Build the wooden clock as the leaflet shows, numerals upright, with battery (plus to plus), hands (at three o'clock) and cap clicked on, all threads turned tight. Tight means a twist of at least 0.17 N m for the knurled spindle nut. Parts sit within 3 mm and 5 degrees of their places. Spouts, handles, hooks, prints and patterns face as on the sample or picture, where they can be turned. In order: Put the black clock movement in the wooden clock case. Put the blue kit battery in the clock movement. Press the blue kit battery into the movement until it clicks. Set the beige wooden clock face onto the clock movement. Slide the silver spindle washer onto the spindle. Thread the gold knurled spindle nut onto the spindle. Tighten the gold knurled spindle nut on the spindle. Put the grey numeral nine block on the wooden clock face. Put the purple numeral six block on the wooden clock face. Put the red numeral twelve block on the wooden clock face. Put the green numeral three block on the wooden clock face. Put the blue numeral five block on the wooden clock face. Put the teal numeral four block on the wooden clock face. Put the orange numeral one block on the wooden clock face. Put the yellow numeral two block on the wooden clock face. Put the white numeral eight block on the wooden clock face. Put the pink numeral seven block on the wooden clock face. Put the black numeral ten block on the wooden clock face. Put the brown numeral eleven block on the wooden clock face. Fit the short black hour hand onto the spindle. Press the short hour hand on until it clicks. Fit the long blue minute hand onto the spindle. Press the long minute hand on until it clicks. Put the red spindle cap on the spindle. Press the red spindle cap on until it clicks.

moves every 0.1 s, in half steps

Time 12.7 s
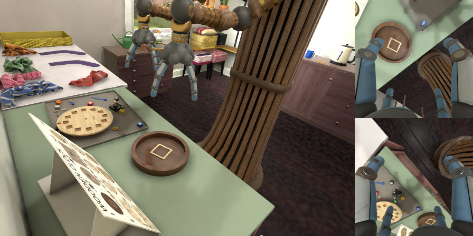C533 R461595535500600500570500428195t500390679i609500679m500609679r391500679e525533616 L506586439500600500430500571196t500610679i610500679m500390679r390500679e580524513

R503498499 L504498500
B501497504
B504489513
R502498501 L500500500 B509478524
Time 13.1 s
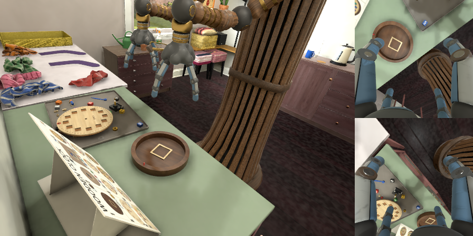C533 R458595532500600500572500430195t500390679i609500679m500609679r391500679e522533616 L507586437500600500428500570196t500610679i610500679m500390679r390500679e579524513

B513468535
R495504502 B516461542
B518457546
B518457547
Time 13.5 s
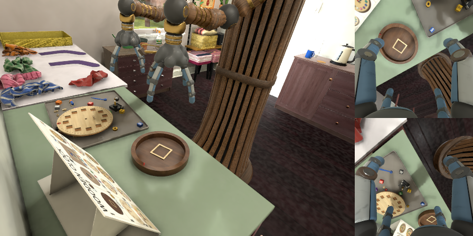C533 R440596517500600500580500440195t500390679i609500679m500609679r391500679e495533609 L500587430500600500420500559196t500610679i610500679m500390679r390500679e564524514

B517460545
B514466539
B511474530
B506484519
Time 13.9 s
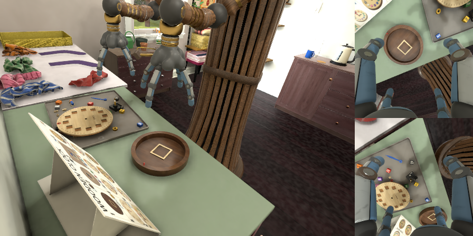C533 R429596503500600500586500450195t500390679i609500679m500609679r391500679e471533599 L498587423500600500414500550196t500610679i610500679m500390679r390500679e551524513

hold
hold
hold
hold
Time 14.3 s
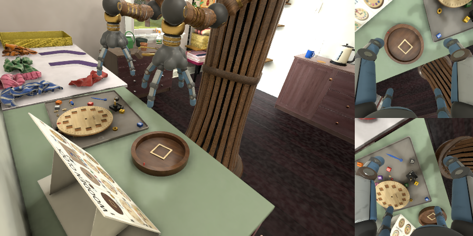C533 R430595502500600500587500450195t500390679i609500679m500609679r391500679e469533598 L500586423500600500413500550196t500610679i610500679m500390679r390500679e550524514

hold
hold
hold
hold
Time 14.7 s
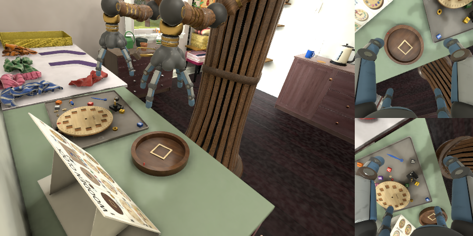C533 R428596502500600500587500450195t500390679i609500679m500609679r391500679e469533598 L498587423500600500413500550196t500610679i610500679m500390679r390500679e550524513

hold
hold
Ri501500500r499500500
Ri507500497r493500497
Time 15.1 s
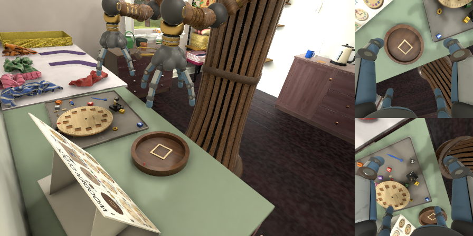C533 R429595502500600500587500450195t500390679i610500679m500609679r390500679e469533598 L499586423500600500413500550196t500610679i610500679m500390679r390500679e550524513

Ri517500492r483500492
Ri526500486r474500486
Ri529500482r471500482
hold
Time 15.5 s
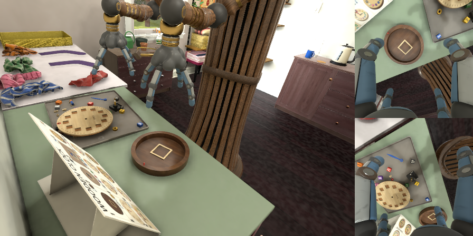C533 R429595502500600500587500450195t500390679i639500663m500609679r361500663e469533598 L499586423500600500413500550196t500610679i610500679m500390679r390500679e550524513

Ri511500491r489500491
hold
hold
R503494500500504500500t500503500m500497500 L508498496
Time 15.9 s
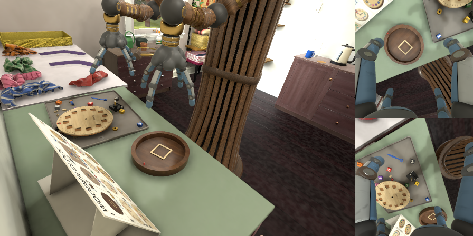C533 R429595502500600500586500450195t500390679i646500657m500609679r354500657e469533598 L499586423500600500413500550196t500610679i610500679m500390679r390500679e550524513

R502484497500512500500t500509500m500491500 L519496489
R502466491500528500500t500512500m500488500e497506485 L542494475
R503450487500546500500t500510500m500489500e484498482 L567494456
R503442480500566500500t500507500m500489500e493510467 L590492440
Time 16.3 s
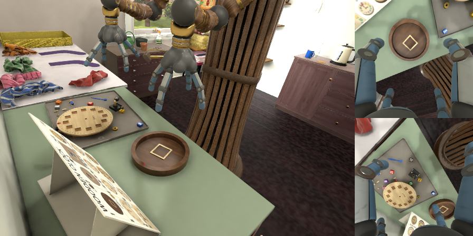C533 R429587500500600500569500427172t500404679i646500657m500596679r354500657e468534596 L510585415500600500413500550196t500610679i610500679m500390679r390500679e551526511

R502442474502578501500t500505500m500489500e512532446 L603490430
R501456473502584501500t500505500m500489500 L610490424
R501472473500586500500t500506500m500489500 L612490425
R500488474500584500500t500508500m500489500e527532440 L612490425
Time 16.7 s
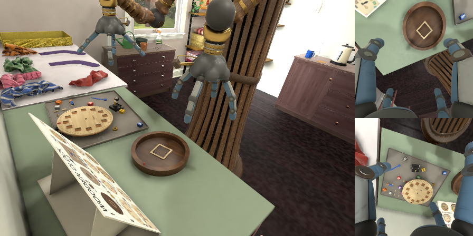C533 R428579494501600499510499400152t500411679i646500657m500582679r354500657e473542583 L534583398500600500413500550196t500610679i610500679m500390679r390500679e555531500

R501498476502580501500t500508500m500489500e508516458 L612488425e488490440
R502502481502570501500t500508500m500489500e494504475 L611488426e472474438
R499502484500556500500t500508500m500489500e491500485 L608488427e474472429
R500500490499534502500t500508500m500488500e488496493 L612490425e491484420
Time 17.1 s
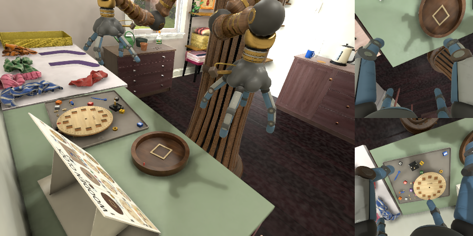C533 R428579489501600500461500408128t500421679i646500657m500569679r354500657e474544576 L558581381499600501413499550196t500610679i610500679m500390679r390500679e552528485

R504498495499514502500t500508500m500488500e486492502 L612490425
R506498499500504500500t500508500m500488500 L613490423
Rt500509500m500487500 L613490423
Rt500511500m500487500 L612490425
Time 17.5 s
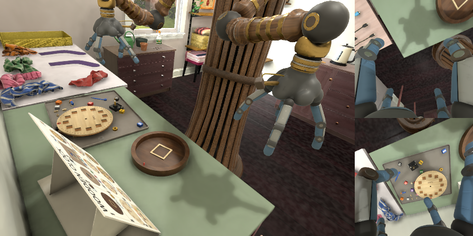C533 R428579489500600500458500409102t500432679i646500657m500554679r354500657e473544576 L583579364500600501413499550196t500610679i610500679m500390679r390500679e556527465

Rt500512500m500487500 L607490428
Rt500512500m500487500 L591490439e529486421
Rt500513500m500487500 L574492451e524484437
Rt500513499m500494499 L546494470
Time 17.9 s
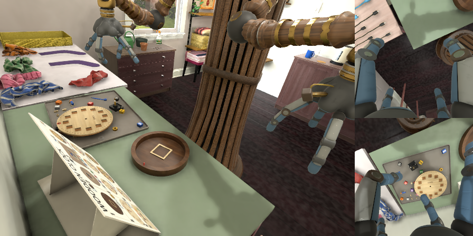C533 R428579489500600500458500409071t500448679i646500657m500539679r354500657e473544577 L602577351500600501413499550196t500610679i610500679m500390679r390500679e563525447

Rt500513499m500494499 L522496484
Rt500513500 L508498496
Rt500511500m500497500
Rt500505498i498500502m500489496r502500502
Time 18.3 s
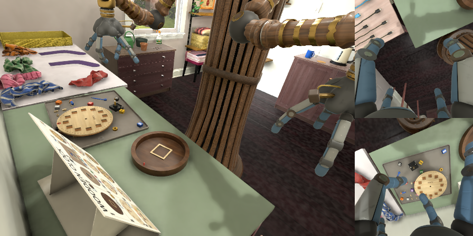C533 R428580489500600500458500409052t500463679i646500657m500535679r354500657e473544577 L603577350500600500413500550196t500610679i610500679m500390679r390500679e564524444

Rt500501500i500500501m500499500r500500501
Rt500504499i499500501m500495498r501500501
Rt500513496i495500504m500487494r505500504
R504496501t500501501i500500499m500504502r500500499 L504498501
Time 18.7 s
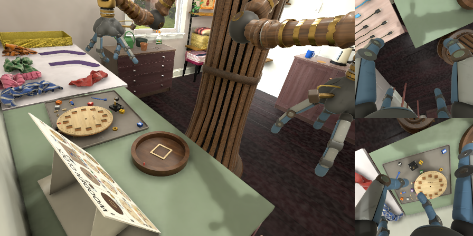C533 R428579489500600500458500409033t500471676i640500663m500524674r360500663e473544576 L603577350500600500413500550196t500610679i610500679m500390679r390500679e564524445

R506494502t500497502i505500496m500507503r495500496
Ri509500492r491500492
Ri505500496r495500496
Ri504500496r496500496
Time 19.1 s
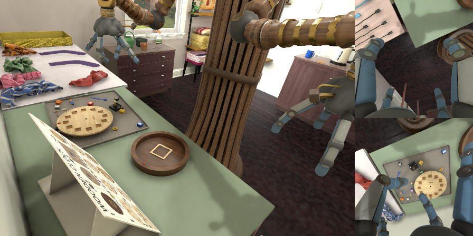C533 R428579489500600500458500409048t500466679i645500659m500534679r355500659e473544577 L603577350500600500413500550196t500610679i610500679m500390679r390500679e564524445

Ri501500499r499500499
R502502501i501500499r499500499 L504502501
R502508501e495510496 L504510501e500510497
R504518501e495524496 L503522502e498522496
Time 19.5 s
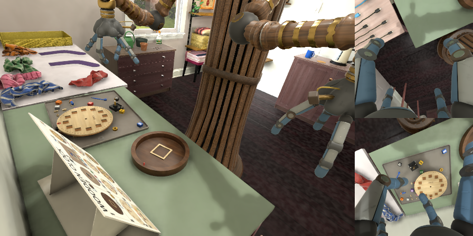C533 R428581489500600500458500409049t500466679i646500657m500534679r354500657e473544577 L603579350500600500413500550196t500610679i610500679m500390679r390500679e564525445

R504530501e495534496 L502532501e498532496
R502540501e497538498 L502538501e500538497
R502548501e498540499 L503548500e503542500
R504548501e501540498 L503550500e503542500
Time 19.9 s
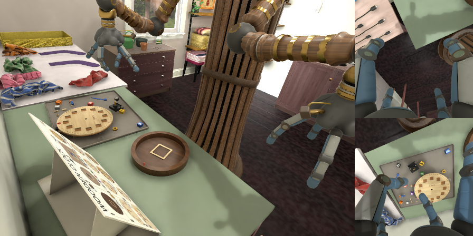C533 R428591489500600500458500409049t500466679i646500657m500534679r354500657e473553577 L603589349500600500413500550196t500610679i610500679m500390679r390500679e564534445

R504542501e500540497 L503544502e501540498
R503538502e497540498 L503538502e500538497
R502538501e495540496 L504538501e500538497
R502534501e495538496 L503536500e501538496
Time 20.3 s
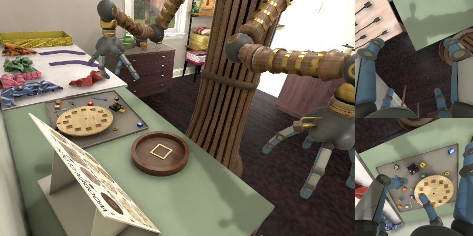C533 R428600489500600500458500409049t500466679i646500657m500534679r354500657e474562577 L603598350500600500413500550196t500610679i610500679m500390679r390500679e565543445

R503536500e495538496 L502538501e500538497
R504538501e497538498 L502540501e500538497
R503536502e497538498 L502538501e500538497
R502536501e497538498 L504538501e500538497
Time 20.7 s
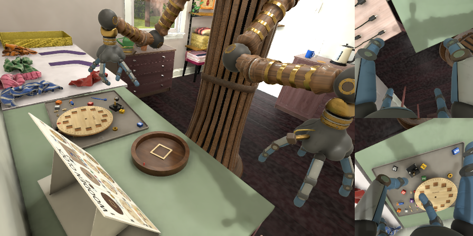C533 R428609489500600500458500409049t500466679i646500657m500534679r354500657e474571577 L603607350500600500413500550196t500610679i610500679m500390679r390500679e565552445

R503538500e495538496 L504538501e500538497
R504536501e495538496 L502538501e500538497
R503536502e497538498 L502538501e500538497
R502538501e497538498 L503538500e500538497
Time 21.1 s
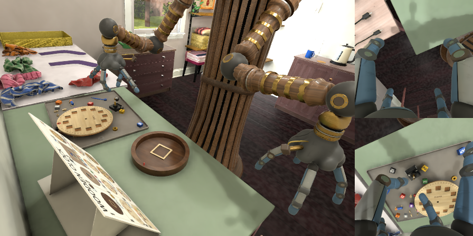C533 R428618489500600500458500409049t500466679i646500657m500534679r354500657e474580577 L603616350500600500413500550196t500610679i610500679m500390679r390500679e565561445

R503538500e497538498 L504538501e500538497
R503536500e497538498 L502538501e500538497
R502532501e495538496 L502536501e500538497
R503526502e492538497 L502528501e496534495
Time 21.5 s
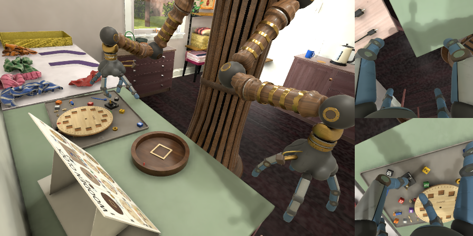C533 R428626489500600500458500409049t500466679i646500657m500534679r354500657e473589577 L603624350500600500413500550196t500610679i610500679m500390679r390500679e565570445

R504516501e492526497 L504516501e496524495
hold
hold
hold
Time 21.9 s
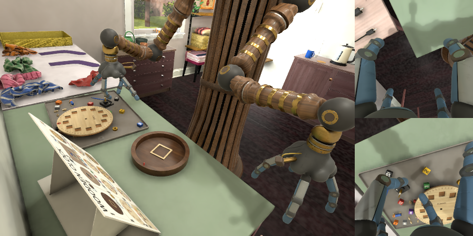C533 R428627489500600500458500409049t500466679i646500657m500534679r354500657e473592577 L603625350500600500413500550196t500610679i610500679m500390679r390500679e564573444

L502502501
hold
R502498501
R496494505e486492505
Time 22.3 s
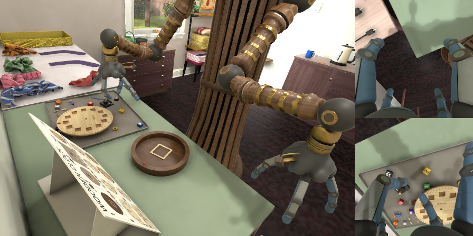C533 R428627489500600500458500409049t500466679i646500657m500534679r354500657e473592577 L603625350500600500413500550196t500610679i610500679m500390679r390500679e564573444

R487492510499498502500e472480516
R470496519499496502500e450460535
R453498527500494500500e435444548
R445498531500492500500e431434550
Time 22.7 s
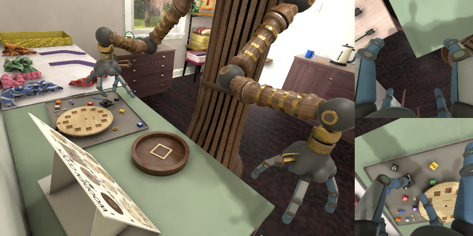C533 R420627494500600501461500408049t500466679i646500657m500534679r354500657e463584584 L603625350500600500413500550196t500610679i610500679m500390679r390500679e564573444

R449500529498492499500e439434546
R468500521e458452531
R486500512499498502500e478474516
Re491488505
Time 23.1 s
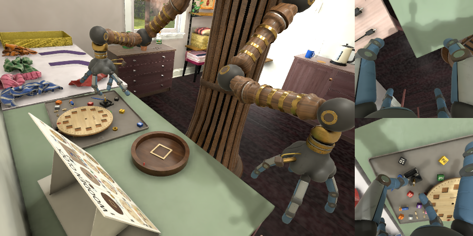C533 R413627497500600500465500407049t500466679i646500657m500534679r354500657e454573592 L603625350500600500413500550196t500610679i610500679m500390679r390500679e564573444

R502498501
hold
hold
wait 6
R502502501t500505500m500496500
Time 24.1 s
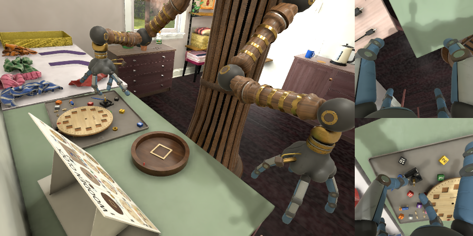C533 R413627497499600500464500407049t500466679i646500657m500534679r354500657e454573592 L603625350500600500413500550196t500610679i610500679m500390679r390500679e564573444

R503508500
R503518500t500505500m500495500
R504526501t500505500m500495500
R503528502t500505500m500495500
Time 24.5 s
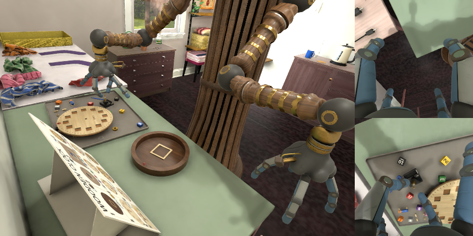C533 R413632497500600500464500407038t500472679i646500657m500529679r354500657e455574592 L603625350500600500413500550196t500610679i610500679m500390679r390500679e564573444

R502528501500500500500t500505500m500495500
R502526501t500505500m500495500
R504524501t500505500m500495500
R503518500t500505500m500495500
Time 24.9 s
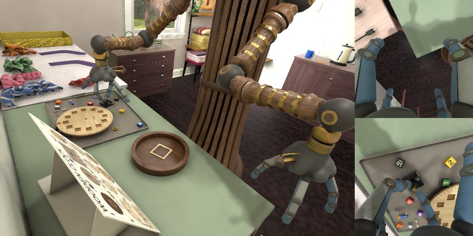C533 R413638497500600500464500407025t500478679i646500657m500523679r354500657e457576592 L603625350500600500413500550196t500610679i610500679m500390679r390500679e564573444

R503510500t500505500m500495500
Rt500505500m500495500
Rt500505500m500495500
R502498501t500506500m500494500
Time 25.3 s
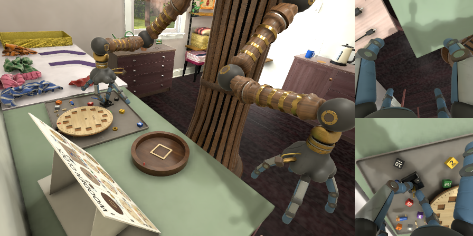C533 R413640497500600500465500407014t500484679i646500657m500518679r354500657e457576592 L603625350500600500413500550196t500610679i610500679m500390679r390500679e564573444

Rt500506500m500494500
Rt500506500m500494500
Rt500503499m500498499
Rt500506496i497500502m500490494r503500502
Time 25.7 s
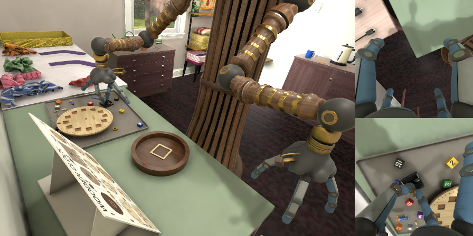C533 R413640497500600500464500407005t500489680i646500657m500514680r354500657e457576592 L603625350500600500413500550196t500610679i610500679m500390679r390500679e564573444

R503494500t500512492i493500506m500482488r507500506
R504484498t500515490i492500506m500476485r508500506
R513466490i492500506m500478485r508500506
R524452478i492500506m500477486r508500506
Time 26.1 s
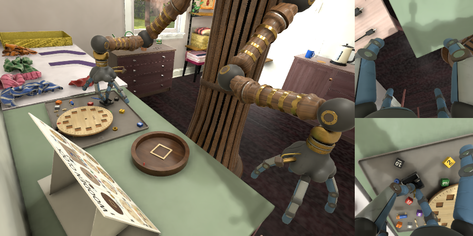C533 R414636496500600500465500407003t500490678i638500664m500513679r362500664e456576592 L603625350500600500413500550196t500610679i610500679m500390679r390500679e564573444

R544450456500498500500i492500505r508500505e468484475
R566454435499498502500i492500505m500478486r508500505e455476463
R580468420500496503500i492500505r508500505
R587486411500496503500i492500505r508500505
